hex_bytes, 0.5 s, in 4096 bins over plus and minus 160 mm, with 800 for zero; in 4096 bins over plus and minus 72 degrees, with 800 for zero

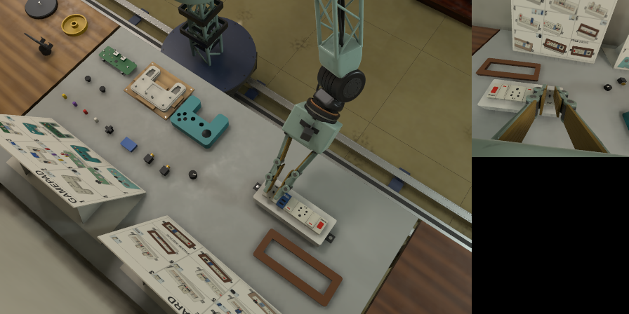R 77 1044 352, -44 70 -56, -79 0 62, 20. Base. Camera 1124, -3 92 39, 100 3 0

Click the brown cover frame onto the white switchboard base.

8308037B980B7FF7F6E29800800800
